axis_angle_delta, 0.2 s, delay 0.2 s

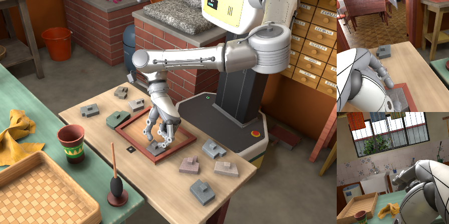R 512 -101 1010, 42 75 -51, 89 -23 39, 104, tips 9 -10 133, 25 112 135, 7 113 135, -11 113 131. L 675 343 723, 46 13 -88, 22 -98 -3, 13, tips 16 -30 123, 18 -71 124, 7 -48 75, -11 -43 67. Camera 1040 878 1365, -47 -62 -63, -81 58 4

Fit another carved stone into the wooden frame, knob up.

right position: 0.0 0.0 0.0
left position: -0.1 -0.4 0.6; rotation: 0.45 0.14 -0.88 1.1; gripper: 1.3; thumb: 0.0 0.0 0.0; index: 0.0 0.0 0.0; middle: 0.0 0.0 0.4; ring: 0.0 0.0 0.4
